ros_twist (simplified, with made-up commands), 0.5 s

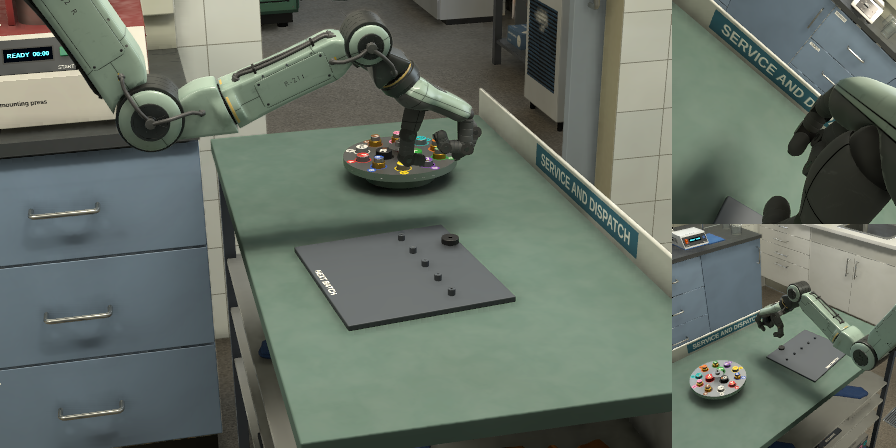R 715 -54 1003, 3 1 -100, 100 0 3, 28, tips 21 24 129, 22 89 130, 8 53 89, -13 49 80. Base. Camera 75 -1654 1640, 25 88 -39, 96 -29 -3

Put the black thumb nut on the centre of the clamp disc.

twist: {linear: {x: -0.014, y: -0.132, z: -0.142}, angular: {x: -0.01, y: 0.00, z: -0.19}}
gripper: {position: 0.028}
thumb: {thumb_x: 0.000, thumb_y: 0.000, thumb_z: 0.000}
index: {index_x: 0.000, index_y: 0.000, index_z: 0.000}
middle: {middle_x: 0.000, middle_y: 0.000, middle_z: 0.000}
ring: {ring_x: 0.000, ring_y: 0.000, ring_z: 0.000}
cmd_vel: {linear: {x: 0.000, y: 0.000}, angular: {z: 0.000}}
